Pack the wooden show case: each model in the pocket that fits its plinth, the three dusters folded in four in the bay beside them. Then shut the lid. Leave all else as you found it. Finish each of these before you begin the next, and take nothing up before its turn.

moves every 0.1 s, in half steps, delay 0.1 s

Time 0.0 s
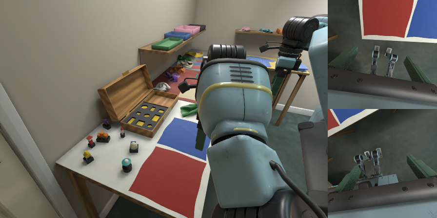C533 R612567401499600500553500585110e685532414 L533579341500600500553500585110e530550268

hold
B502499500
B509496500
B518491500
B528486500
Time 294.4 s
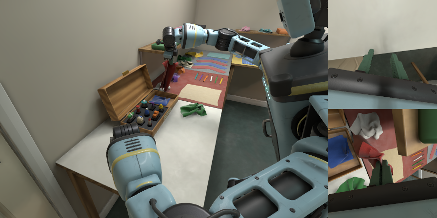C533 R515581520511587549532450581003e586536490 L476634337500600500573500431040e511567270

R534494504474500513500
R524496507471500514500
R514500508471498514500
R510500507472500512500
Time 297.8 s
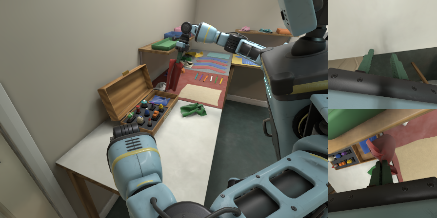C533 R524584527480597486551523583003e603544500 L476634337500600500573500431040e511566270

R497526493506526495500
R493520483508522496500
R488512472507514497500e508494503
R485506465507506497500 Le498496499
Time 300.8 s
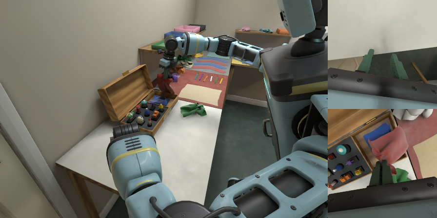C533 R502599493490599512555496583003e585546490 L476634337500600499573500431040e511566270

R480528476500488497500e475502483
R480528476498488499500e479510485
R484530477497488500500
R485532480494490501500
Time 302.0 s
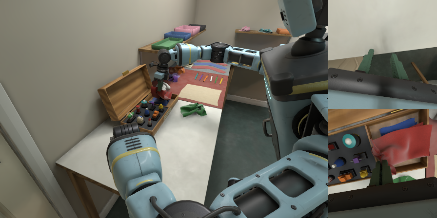C533 R494614482490599504538500592003e577553484 L476634337500600500573500431040e511566270

hold
hold
R496500495500498500500
R494500488
R490500479
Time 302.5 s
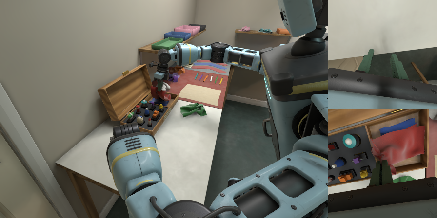C533 R494614482490599504538500593003e576553484 L476633337500600499573500431040e511566270

R488500475
R487500476498498499500
R489500480
R491500484
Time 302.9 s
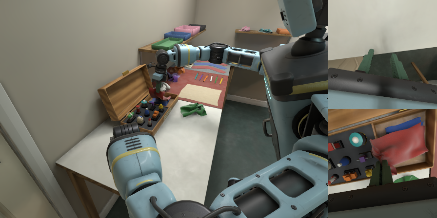C533 R492614477491599504537500593003e574554481 L476634337500600499573500431040e511566270

R494500488
hold
hold
R500500500
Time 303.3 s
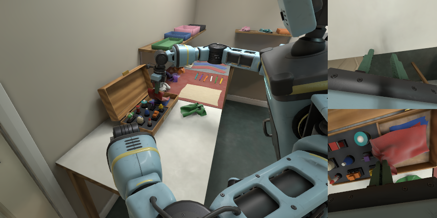C533 R490614475491599504537500593003e573554480 L476634337500600500573500431040e511566270

hold
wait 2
R501508506499500502500
R504516512
R505526521500500503500
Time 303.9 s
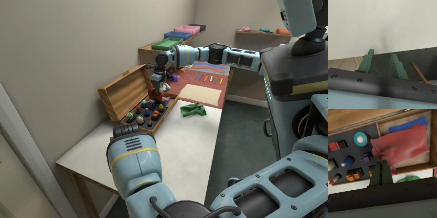C533 R491616476490599503537501593003e573555481 L476634337500600500573500431040e511566270

R505530528e507508507
R505532531502502501500
R507528532
R510528534500500503500
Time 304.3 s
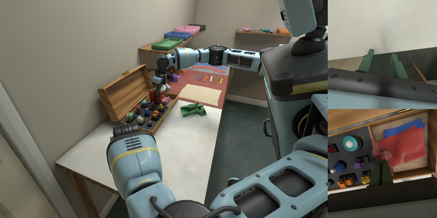C533 R492622482489599504537500593003e575557482 L476634337500600500573500431040e511566270

R511526537502500504500
R510524539
R509522536
R511522537500500503500
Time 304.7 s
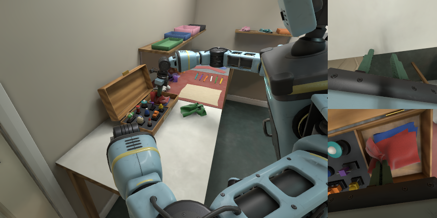C533 R494627490487599505537500593003e578560484 L476634337500600500573500431040e511566270

R512522538
R511522540
R511522537502500501500
R512522535
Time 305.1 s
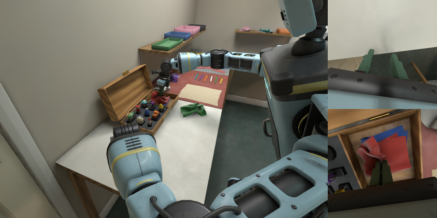C533 R497632498486599505537500593003e580563486 L476634337500600500573500431040e511566270

R512522535500500503500
R511524530
R509524526
R506518516
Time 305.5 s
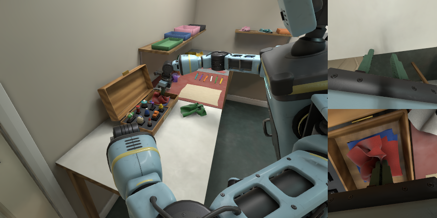C533 R499637505485599505537501593003e581566486 L476633337500600500573500431040e511566270

R503514510
R501506506
hold
R500500500
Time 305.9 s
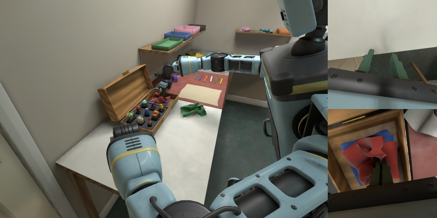C533 R499639506485599505537501593003e581567486 L476634337500600500573500431040e511566270

hold
hold
R499492494e500488503
R497482490502496501500
R496470485503494502500
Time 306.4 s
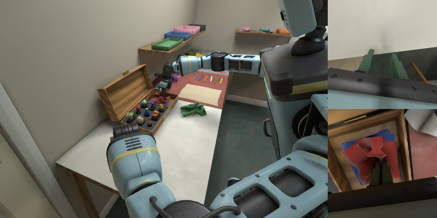C533 R499637505484599506536501593003e582565487 L476634337500600499573500431040e511566270

R497466481504494501500
R497462481504492501500
R495462479502490501500
R493460478500488503500
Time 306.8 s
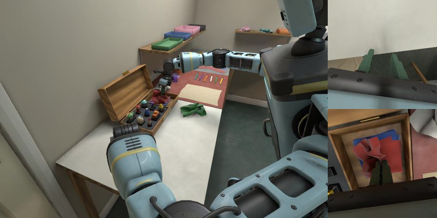C533 R498629501483598507531498595003e583561489 L476634337500600500573500431040e511566270

R494462477499488504500
R494462477498484506500
R493462475498482506500
R494466477498484506500
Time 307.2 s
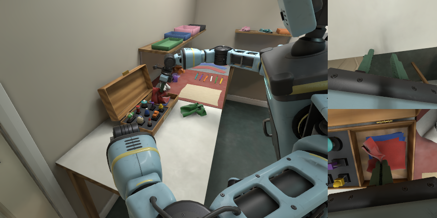C533 R497621496478598504520500598003e586558491 L476634337500600500573500431040e511566270

R495472479498486506500e511484508
R496478485499488504500
R498486489498492503500
R499492494499496502500
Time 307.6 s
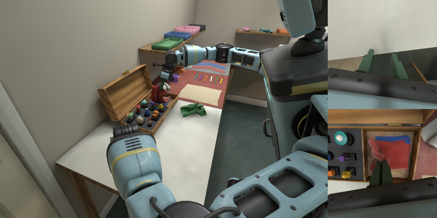C533 R496616492475597501511502599003e587556492 L476634337500600500573500431040e511566270

hold
R500500500
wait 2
R504502505498498503500
R510506510497496505500
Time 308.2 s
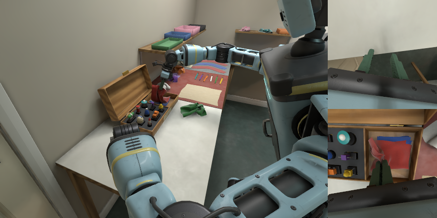C533 R496616492474597501510502599003e588556492 L476634337500600500573500431040e511566270

R517510517495496507500
R518512520495494511500
R518514523494492513500
R520516521492492511500
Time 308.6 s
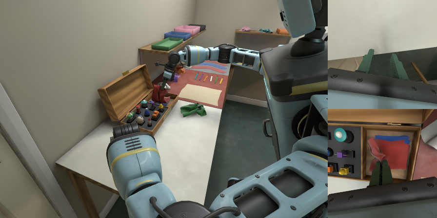C533 R499618496468595497506506600003e595558496 L476634337500600500573500431040e511566270

R517518521493492510500
R514520522493492510500
R512522521494494508500
R512522521494494508500
